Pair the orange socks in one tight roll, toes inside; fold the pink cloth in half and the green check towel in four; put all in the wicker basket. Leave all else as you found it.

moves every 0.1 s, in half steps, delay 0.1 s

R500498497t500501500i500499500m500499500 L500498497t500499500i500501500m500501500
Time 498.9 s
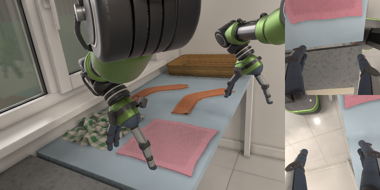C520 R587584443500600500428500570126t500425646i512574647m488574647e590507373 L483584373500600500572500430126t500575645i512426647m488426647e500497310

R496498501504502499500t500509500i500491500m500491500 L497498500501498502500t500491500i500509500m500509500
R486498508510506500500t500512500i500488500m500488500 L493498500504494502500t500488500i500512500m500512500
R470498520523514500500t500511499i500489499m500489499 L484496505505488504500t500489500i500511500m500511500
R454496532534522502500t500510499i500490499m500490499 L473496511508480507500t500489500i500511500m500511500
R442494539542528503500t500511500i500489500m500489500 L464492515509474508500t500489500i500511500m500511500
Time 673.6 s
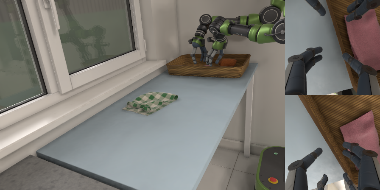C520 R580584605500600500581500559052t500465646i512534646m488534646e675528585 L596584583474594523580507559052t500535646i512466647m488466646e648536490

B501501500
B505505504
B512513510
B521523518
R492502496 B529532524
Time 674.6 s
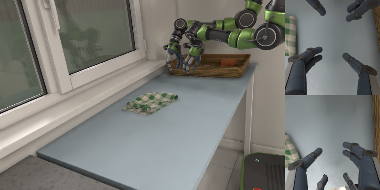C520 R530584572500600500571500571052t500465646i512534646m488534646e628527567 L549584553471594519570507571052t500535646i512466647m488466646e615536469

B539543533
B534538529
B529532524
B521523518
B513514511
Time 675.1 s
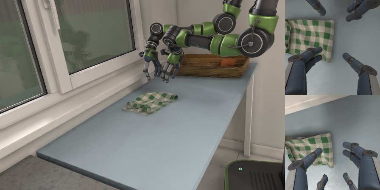C520 R500584546500600500563500577052t500465646i512534646m488534646e599528551 L522584528470594516563507577052t500535646i512466647m488466646e596536452

hold
hold
hold
hold
hold
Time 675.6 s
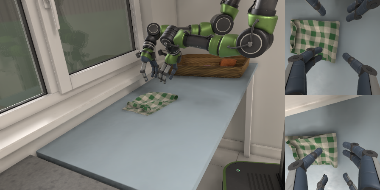C520 R500584545500600500563501578052t500465646i512534646m488534646e597528550 L521584528469594516562508578052t500535646i512466647m488466646e595536451

hold
hold
hold
hold
hold
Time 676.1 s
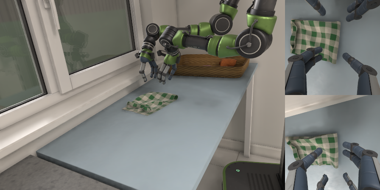C520 R499584544500600500563500578052t500465646i512534646m488534646e597527550 L521584527469594516562507578052t500535646i512466647m488466646e595536451

hold
hold
R502522499 L502522499
R503548498500502500500 L503548498500502500500
R508580497 L505580496
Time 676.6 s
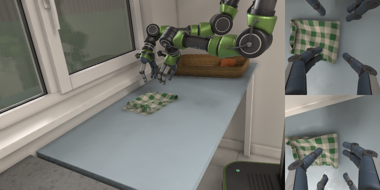C520 R499586544500600500563500578052t500465646i512534646m488534646e597527550 L521586527469594516562507578052t500535646i512466647m488466646e595536451

R508596497500502500500 L505596496
R508594497 L504594495501502502500
R506578498501502502500 L504576495
R504554499 L503552498
R503534500 L503534498
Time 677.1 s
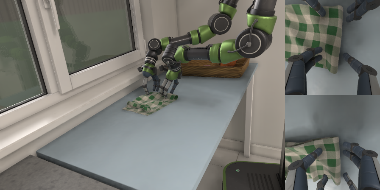C520 R500606544500600500564500577052t500465646i512534646m488534646e595526550 L521606526469594517564507577052t500535646i512466647m488466646e594536451

R502516499500500500500
L503512498
R503508500
hold
hold
R503508500t500504500i500495500m500495500 L502510496t500496501i500505500m500504501
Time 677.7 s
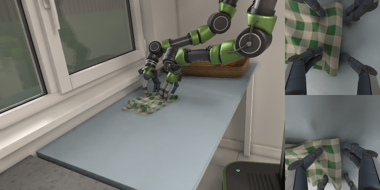C520 R500607544499600499564501577051t500466645i512534646m488534646e594526550 L521606527469593517564507577052t500534645i512466647m488465646e594536452

R502508499 L501510494
R500508497m500495500 L498510494t500495500i500505500m500504501
R500506497t500504500i500496500m500495500 L497512492t500494500i500505500m500505500
Rt500504501i500496500m500495500 Lt500494500i500505500m500505500
R502506499i500496500m500495500 L500512493t500495500i500505500m500505501
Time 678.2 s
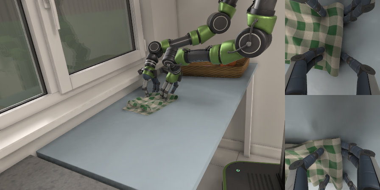C520 R499607543499600499564501577040t500470645i512528646m488527646e593525550 L521606526469593517564507577042t500531646i512473647m488469646e594536452

R502506499t500504500i500496500m500495500 L500510493t500494500i500505500
R500508497t500504500i500496500m500495500 L500510493t500494500i500505500m500504501
Rt500504500i500496500m500495500 L500510493t500494500i500505500m500504501
R502506499i500496500m500495500 Lt500494500i500505500m500504501
R502506499t500504501i500496500m500495500 L501510494t500494500i500505500m500504501
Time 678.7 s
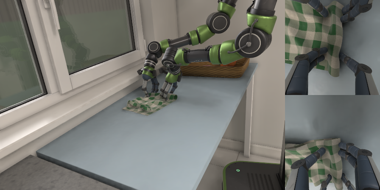C520 R499607542499600499564501577031t500474645i512522646m488520647e592525550 L520606525468593516563508577028t500522646i512481647m488474646e593536451

R500506497i500496501m500495500 L501510494t500494500i500505500m500504501
Rt500504500i500496500m500494499 L501510494t500494500i500505500
R500508497t500499500i500495500m500494500 L501510494t500494500i500506500m500499501
R500508497i500494499m500494499 L501510494t500493499i500506499
Ri500494500m500494500 L500510493t500492499i500507499
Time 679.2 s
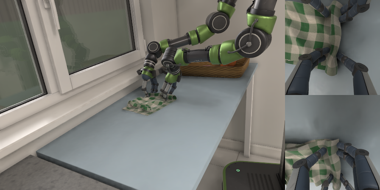C520 R498607542499600499564501577024t500475645i512517647m488516647e592525550 L519606525468593516564508577019t500517647i512486648m488476646e593536451

R499506496i500494500m500494500 Lt500498499i500507499
R499506496i500495500m500494500 L500510493i500507499
Ri500494500m500493500 L500510493t500500499i500508499
R500506497i500494500m500493500 Li500508499
Ri500494500m500493500 Li500508499
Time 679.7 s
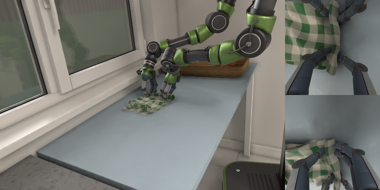C520 R498607541500600500564500577017t500475645i512510647m488509648e591524549 L519606524468593517564508577015t500517646i512491648m488478645e593536451

Ri500494499m500493499 Li500508499
Ri500493500m500492499 Lt500495498i500506497m500500501
R500504497i500494500 L502508496t500487495i500511494m500506499
R499498496t500500501i500498499m500496498 L501500494t500480491i500516491m500511497
R498488494t500508498i500494496m500491495 L501490492t500481491i500517491m500512497
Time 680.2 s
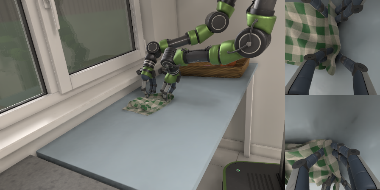C520 R498607541500600500564500577011t500475645i512503648m488504648e591524549 L518606524468593516563508577008t500513644i512495647m488480645e593536451

R496468491t500515496i500489494m500486493 L499472488i500516492
R493448488t500519493i500487493m500484492 L495452486
R491432484 L492436483t500486494
R491424484i500489494m500486493 L492428483
R489416486502498499500 L491420484502498499500i500516492
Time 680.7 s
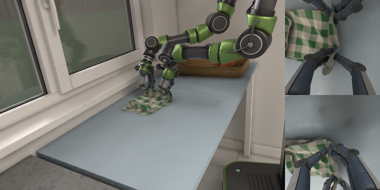C520 R496597538500600500564500577002t500481644i512500645m488500646e592525548 L517596521469594517564507577001t500508643i512495647m488486644e594536450

R490410487503496500500 L492412489503496498500i500517492m500506498
R490398490504492499500 L494400495503492498500
R495388494508488497500 L498390497505490496500
R496378498508486494500 L500382500506486495500
R499374498508484494500 L502378503509484496500
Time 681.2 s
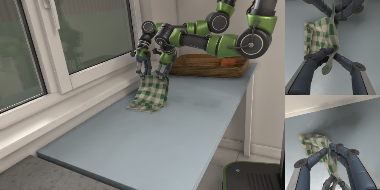C520 R494575536501600504559496581002t500481644i512500645m488500646e590524547 L515575520470594518559503581000t500508643i512495647m488486644e594536450

R497376500509482496500 L503380508509482496500
R496378498511480494500 L503384510511480494500
R493388498514476492500 L502390519512476493500t500487493
R488396497516472491500 L502398526514472492500i500517492
R485408497517470489500 L504410532517470492500
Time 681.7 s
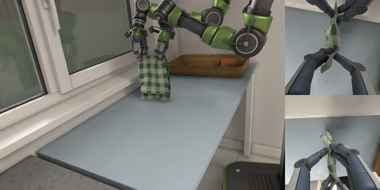C520 R492550536505599513544486589002t500481644i512500645m488500646e581517546 L515550523471593521545494589000t500508643i512495647m488487644e589535453

R486420498517470489500 L504424532517470492500t500487494
R490438497514476492500 L505442526515476493500
R493456498509482496500 L505458519511482494500
R497476500 L504476512
Li500518492
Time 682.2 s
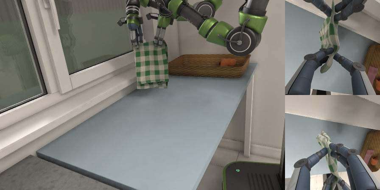C520 R490537536507597523528476593002t500481644i512500645m488500646e572509543 L515538528472593525528483594000t500508643i512495647m488487644e587534455

Lm500506498
R500498500500500500500 Lt500486493
hold
R502498499
hold
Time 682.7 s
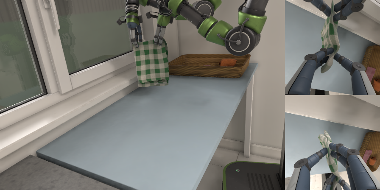C520 R490537536507597523527476593002t500481644i512500645m488500646e572509543 L515537529472593525528483594000t500508643i512495647m488487644e587534455

hold
hold
hold
B500497498
B498489493
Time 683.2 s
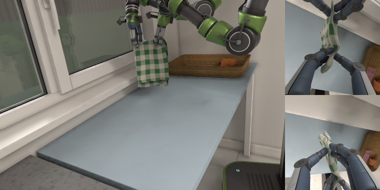C520 R490537536507597523528476593002t500481644i512500645m488500646e572509544 L516537529472593525528483594000t500508643i512495647m488487644e587534456

B496476486
B495464479
R508498514 B493453473
B491445468
B490439465
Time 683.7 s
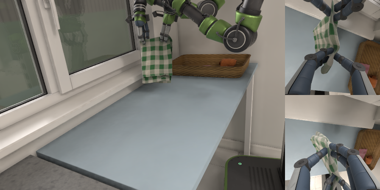C520 R503537568509597522535476590002t500481644i512500645m488500646e586509568 L528537558474593528536483592000t500508643i512495647m488487644e593534479

B490437464
B490438464
B490441465
B491446467
B493453472
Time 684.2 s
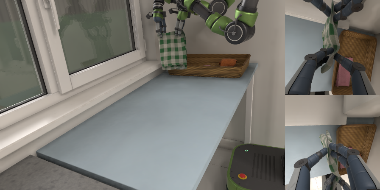C520 R528537611512597521546476586002t500481644i512500645m488500646e607509598 L552537598477593530547483587000t500508643i512495647m488487644e605534509

B495463478
B496474485
B498487492
L497498490
hold
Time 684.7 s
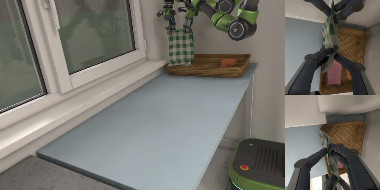C520 R542537632513597520551476583002t500481644i512500645m488500646e623509616 L565537618479593531552483584000t500508643i512495647m488487644e614534528

hold
hold
hold
hold
hold
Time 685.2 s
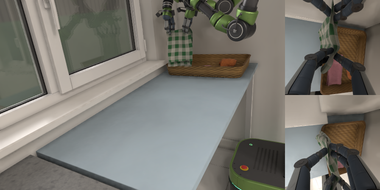C520 R542537631513597520551476583002t500481644i512500645m488500646e623509616 L565537617479593532552483584000t500508643i512495647m488487644e614534527

hold
hold
R500498497
hold
hold
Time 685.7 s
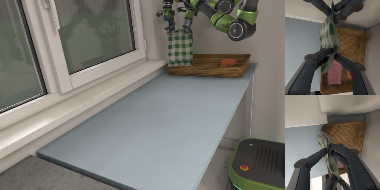C520 R542537631513597520551476583002t500481644i512500645m488500646e623509616 L564537617480593532552483584000t500508643i512495647m488487644e614534528

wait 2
L502498499
hold
R505504504 L504504502
R511516511 L513516510
R519538521 L520538520
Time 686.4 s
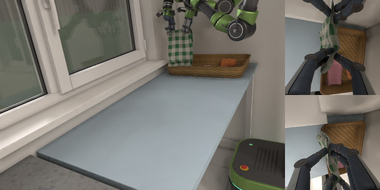C520 R542538631513597520551476583002t500481644i512500645m488500646e623510616 L565538617480593532552483584000t500508643i512495647m488487644e614534527

R524562532 L527562532
R528582537 L530584535
R527596535 L528596534
R525598536 L528598534
R526590541 L532592541
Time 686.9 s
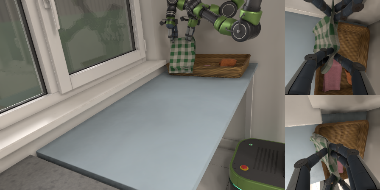C520 R547556639513597520551476583002t500481644i512500645m488500646e630516618 L570555625480593531552483584000t500508643i512495647m488488644e619535525

R533580553 L536582553
R543568566501500502500 L545572566
R547564575 L550566575
R549564578 L552564578
R548568576 L551568577
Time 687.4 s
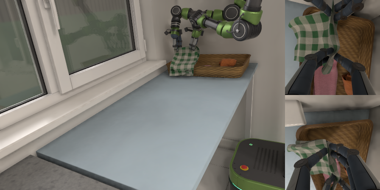C520 R556572653513597520551476583002t500481644i512500645m488500646e638520623 L579572639479593531552483584000t500508643i512495648m488488644e620534530

R547572572 L549572571
R542574568 L547576568
R543576566 L545576566
R540574562 L543576563
R537570558 L539570558
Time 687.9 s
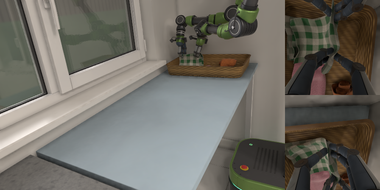C520 R566589668513597520551476583002t500481644i512500645m488500646e642521628 L588589654479593531552483584000t500508643i512495648m488488644e619531541

R530562550 L535564549
R526554541 L529556541i500518491
R520544530 L523546530
R513532520 L517534519
R508520511 L511522511
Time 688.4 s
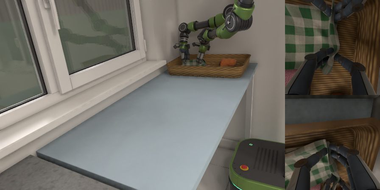C520 R571601677513597520551476583002t500481644i512500645m488500646e642519633 L594601663479593531552483584000t500508643i512495648m488488644e619526551

hold
hold
L503498498
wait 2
Rt500513495i500491496m500489494 Lt500488494i500515492m500504499
Rt500505498i500505499m500503498 Lt500500499i500502497m500497501
R500496497t500495501i500521502m500520501 L503498498t500515502i500484499m500488503
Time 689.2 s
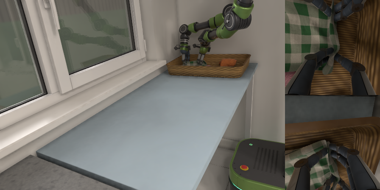C520 R572602678513597521551476583002t500481644i512500645m488500646e642518634 L595602664479593532552483584000t500508643i512495647m488488644e619525553

Rt500490502i500523502m500526501 Lt500521503i500478500m500485503
Rt500488503i500524502m500524501 L502498499t500521502i500477500
R500498497t500493501i500514500m500513500 Lt500510501i500488500
Ri500507500 Lt500503500
Ri500502500
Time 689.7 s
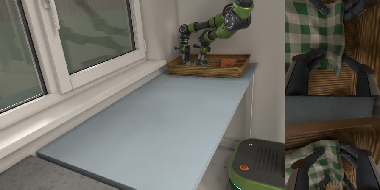C520 R572602679513597521551476583040t500471646i512527647m488527647e642518634 L595602664479593532552483584041t500530646i512472647m488473647e619525553

Li500501500
R503496500 L500496500
R504496502 L501496502
R505496504 L502496503
R504496502 L505496504
R505494504 L506494505
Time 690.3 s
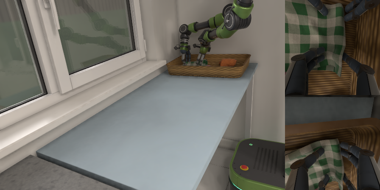C520 R572602679513597521551476583041t500471645i512528647m488528647e642518634 L595602665479593532552483584040t500530646i512472647m488473647e619524554

R506492505 L508492507
R510488510 L510490510
R513482513 L511482511
R512472516 L511472514
R510454510 L508452511
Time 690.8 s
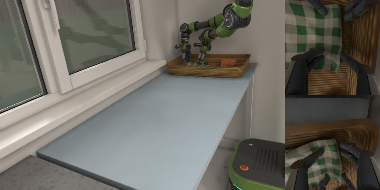C520 R574600682512597521551476583041t500470645i512528647m488528647e643519635 L597600667479593532552483584040t500530646i512472647m488473647e619523555

R504428502 L504428502
R499408488 L498408484
R493394475 L490396464
R491394462 L486394443
R491402452 L486402423
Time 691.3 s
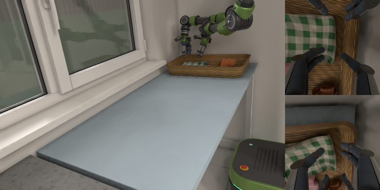C520 R574583681512597521551476583041t500470645i512528647m488528647e646522632 L597583666479593532552483584040t500530646i512472647m488473647e621528548

R490412447 L488412409
R492420446 L489422403
R494432452 L489434410
R495450461 L491450429
R498468474 L495468454
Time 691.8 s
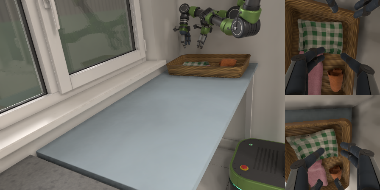C520 R572565670512597521551476582041t500470645i512528647m488528647e646523628 L594565647479592532552482584040t500530646i512472647m488473647e623534532

R499482486 L499484476
R501492494
hold
hold
R508500494500500503500t500497500i500503500m500503500 L496498485499500498500t500503500i500497500m500496500
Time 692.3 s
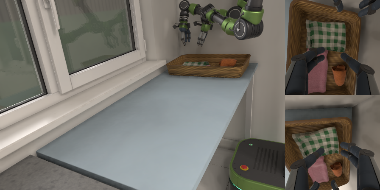C520 R571562668513597521551476583041t500470645i512528647m488528647e646523627 L593562643480593532552483584040t500530646i512472647m488473647e623534531

R515504486499500506500t500488500i500512500m500512500 L493498468495500496500t500511500i500488500m500488500
R527508477498500511500t500481500i500520500m500520500 L485500438490500493500t500519500i500480500m500480500
R540510467498500517500t500479500i500521500m500521500 L482500413486500491500t500521500i500478500m500479500
R551508458496500521500t500486500 L479500393482500489500
R558504451497500522500 L481498383480500487500
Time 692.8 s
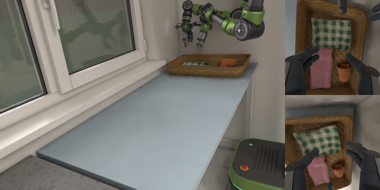C520 R576564664505598519553481583081t500450646i512548647m488548647e655529622 L591562632484595526551486585081t500550646i512452647m488452647e623536524

R564498446497500522500 L485494378479500489500
R567494443496498521500 L488492376479502489500
R568488441496498521500 L495490375479502489500
R569482439495496519500 L501488376479502486500
R569478439496496518500 L505484381480502487500
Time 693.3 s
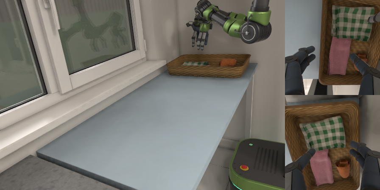C520 R589563652488598517554492584089t500446646i512552647m488552647e675536611 L588561605492599512551494586090t500554646i512447647m488448647e627537514

R566476442497496515500 L506484390482504489500
R554480452497498512500 L507486414486504491500
R539484465496498508500 L505490438490502493500
R521490481 L505494466
hold
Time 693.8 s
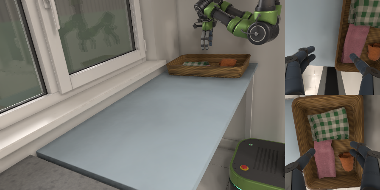C520 R601559642478597514553500585089t500446646i512552647m488552647e687538602 L589558585500600501552499585090t500554646i512447647m488448647e630538508

R502498499500500500500
L502500499498500501500
hold
hold
hold
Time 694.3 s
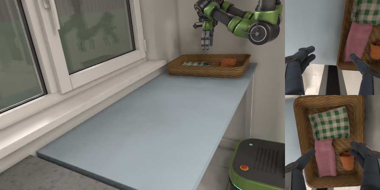C520 R601558641478597513553500585089t500446646i512552647m488552647e688538602 L589558584500600500552500585090t500554646i512447647m488448647e630538508

hold
R502500499
hold
hold
hold
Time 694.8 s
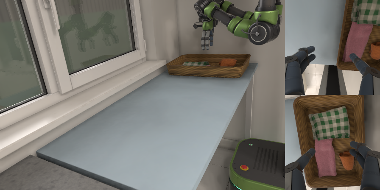C520 R601558641478597513553500585089t500446646i512552647m488552647e688538602 L589558584500600500552500585090t500554646i512447647m488448647e630538508

hold
hold
hold
hold
hold
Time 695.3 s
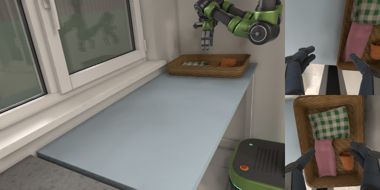C520 R601558641478597514553500585089t500446646i512552647m488552647e688538602 L589558584500600500552500585090t500554646i512447647m488448647e630538508

done
